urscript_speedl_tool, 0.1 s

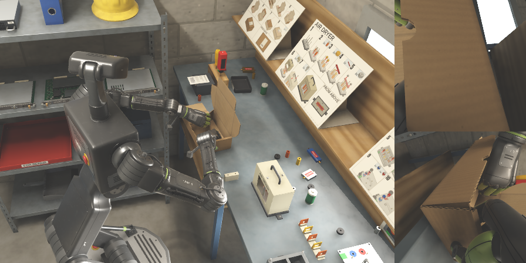R 145 1233 1257, 58 79 19, -37 4 93, 17, tips 17 42 120, 20 75 126, 4 72 126, -12 67 121, -27 65 109. L 98 1252 1450, 53 63 57, -76 6 65, 0, tips 7 -38 123, 20 -51 124, 5 -52 125, -12 -52 122, -29 -52 110. Base. Camera 2121, 3 67 74, 100 -4 0

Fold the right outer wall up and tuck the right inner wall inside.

speedl(in_tool([0.000, 0.000, 0.000, 0.00, 0.00, 0.00]), a=5) # right
rq_move(250) # right
set_thumb([0.000, 0.000, 0.000]) # right
set_index([0.000, 0.000, 0.000]) # right
set_middle([0.000, 0.000, 0.000]) # right
set_ring([0.000, 0.000, 0.000]) # right
set_little([0.000, 0.000, 0.000]) # right
speedl(in_tool([0.000, 0.000, 0.000, 0.00, 0.00, 0.00]), a=5) # left
rq_move(255) # left
set_thumb([0.000, 0.000, 0.000]) # left
set_index([0.000, 0.000, 0.000]) # left
set_middle([0.000, 0.000, 0.000]) # left
set_ring([0.000, 0.000, 0.000]) # left
set_little([0.000, 0.000, 0.000]) # left
set_base([0.000, 0.000, 0.00])
